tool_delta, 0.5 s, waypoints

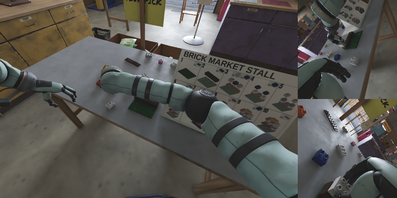R -51 432 410, 20 98 6, 41 -14 90, 26, tips 13 19 104, 17 57 105, 4 57 105. L -326 380 298, 0 100 0, -87 0 -49, 51, tips 13 -7 104, 18 -71 105, 3 -71 105. Base. Camera 1271, 1 77 64, 100 -2 0

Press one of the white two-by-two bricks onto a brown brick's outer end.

R502499507500500500486t503528490i500482494m500491497 L500500500500500500499t500500500i500500500m500501500 B500500500
